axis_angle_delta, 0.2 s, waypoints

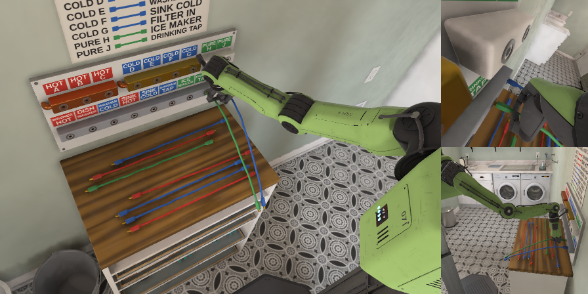R 533 -532 1023, 31 5 -95, -66 -71 -25, 0, tips 17 37 107, 19 53 109, 7 46 62, -10 43 56. Base. Camera 413 319 1904, 4 -60 -80, -96 -24 13

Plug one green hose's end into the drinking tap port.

position: 0.4 -0.4 -0.3; rotation: 0.67 -0.74 0.05 0.5; gripper: 0.0; thumb: 0.5 2.6 -1.9; index: 0.6 -2.4 -2.1; middle: 0.0 0.0 0.0; ring: 0.0 0.0 0.0
base: 0.0 0.0 0.0
